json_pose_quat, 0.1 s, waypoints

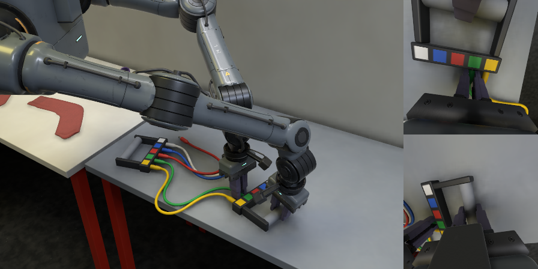R 602 -82 823, -8 28 -96, 69 -68 -25, 27. L 492 -15 821, 5 -5 -100, -70 -71 0, 13. Base. Camera 496 -876 1589, -10 83 -55, 100 9 -4
{"right": {"position": [0.602, -0.082, 0.823], "rotation": [0.145, -0.916, -0.373, -0.016], "gripper": 0.027}, "left": {"position": [0.492, -0.015, 0.821], "rotation": [0.013, 0.924, -0.380, 0.034], "gripper": 0.013}, "base": [0.000, 0.000, 0.000]}

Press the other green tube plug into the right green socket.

{"right": {"position": [0.598, -0.077, 0.823], "rotation": [0.153, -0.919, -0.362, -0.013], "gripper": 0.000}, "left": {"position": [0.501, -0.027, 0.821], "rotation": [0.018, 0.926, -0.375, 0.046], "gripper": 0.000}}
